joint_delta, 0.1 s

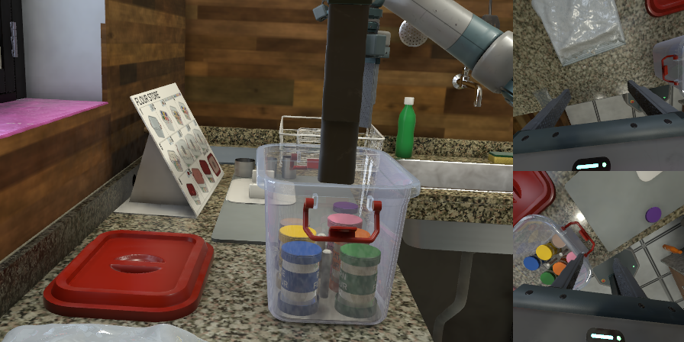R joints 125 22 -100 116 -60 80 -54, 451 -32 254, 1 1 -100, -60 -80 -1, 66. L joints 148 72 -125 95 -72 109 -159, 481 555 310, 0 0 -100, 0 -100 0, 128. Torso joints 629. Base. Camera 485 1005 392, 13 -96 -23, -99 -14 4

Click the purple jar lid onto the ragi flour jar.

R496582480557479508479500 L500500500499500501499500 T499 B500500500
